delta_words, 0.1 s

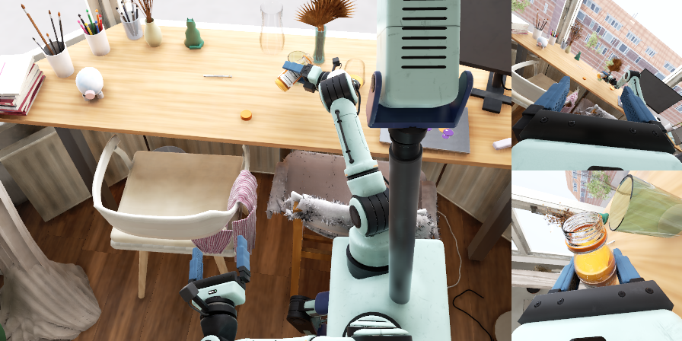R 73 1213 1300, -81 14 57, 33 91 24, 60. L -111 952 489, -3 7 100, 92 -38 6, 94. Camera 1341, -3 81 59, 100 4 0

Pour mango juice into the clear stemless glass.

R left 39 down 2 away 18 tipnear 1 ccw 6 tipleft 1 close 10 L right 0
